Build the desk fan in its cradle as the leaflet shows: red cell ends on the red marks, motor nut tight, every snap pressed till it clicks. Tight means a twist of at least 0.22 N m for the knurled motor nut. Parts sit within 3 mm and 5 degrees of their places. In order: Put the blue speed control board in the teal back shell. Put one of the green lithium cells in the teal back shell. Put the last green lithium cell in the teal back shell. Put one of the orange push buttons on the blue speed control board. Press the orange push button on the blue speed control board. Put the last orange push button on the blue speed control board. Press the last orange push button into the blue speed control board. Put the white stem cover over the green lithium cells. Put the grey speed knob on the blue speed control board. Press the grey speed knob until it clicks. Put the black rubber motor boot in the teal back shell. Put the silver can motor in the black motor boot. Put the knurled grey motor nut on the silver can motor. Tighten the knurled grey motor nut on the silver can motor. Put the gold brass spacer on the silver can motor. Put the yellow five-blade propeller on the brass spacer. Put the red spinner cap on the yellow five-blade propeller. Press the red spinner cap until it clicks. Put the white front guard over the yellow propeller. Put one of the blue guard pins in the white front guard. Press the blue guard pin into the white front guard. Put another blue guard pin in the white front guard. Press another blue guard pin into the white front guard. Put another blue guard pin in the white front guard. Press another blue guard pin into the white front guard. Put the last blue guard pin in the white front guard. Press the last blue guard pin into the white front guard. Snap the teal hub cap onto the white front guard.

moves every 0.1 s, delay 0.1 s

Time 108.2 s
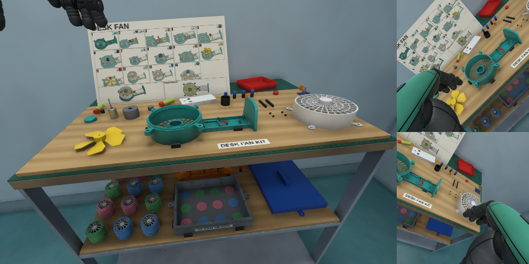C531 R549494292500600500512500599096t515488623i521606624m504606625r487607622l472604602e604502243 L464496301500600500488500401096t515512623i521394624m504394625r487393622l472396602e398504267 E507507

hold
R500497499 L500497499
R500492498e500493497 L500492498e500493497
R499485497501500500500e499486496 L500485497501500500500e500486495
R499478496e499480495 L500478496e500480494
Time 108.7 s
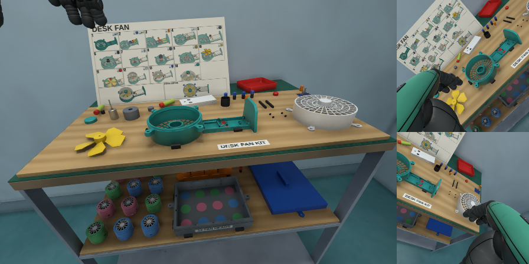C531 R549494293500600500512500599096t515488623i521606624m504606625r487607622l472604602e604502243 L465496302500600500488501401096t515512623i521394624m504394625r487393622l472396602e398504268 E507507

R499475496e498478496 L500475496501500500500e501479496
R500472498e496476497 L500472498e504477497
R500473499e496477497 L500473499e504479498
R500478500501500500500e498479495 L500478500500500500500e502481497
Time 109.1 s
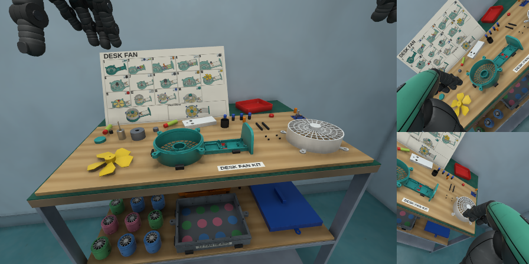C526 R550497299500600500512500599096t515488623i521606624m504606625r487607622l472604602e603507249 L466499309501600501488501401096t515512623i521394624m504394625r487393622l472396602e400510275 E507507

R500480500e499479494 L500480500e501482497
R500479500e499478494 L500479500e501481496
R500477500e498476494 L500477499e502479495
R500479500e498477494 L499479500e501480495
